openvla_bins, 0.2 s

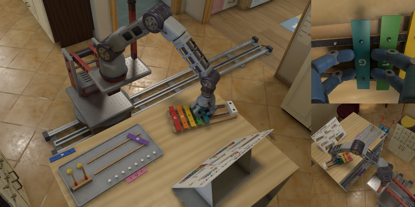R 259 52 1521, -1 66 75, -97 17 -17, 25, tips 18 -21 130, 18 20 130, -18 20 130, -18 -21 130. Base. Camera 1204, 2 -66 -75

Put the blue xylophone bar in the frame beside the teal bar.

110 124 114 128 130 130 50 128 128 128 128 128 129 128 128 129 128 128 128 128 128 128
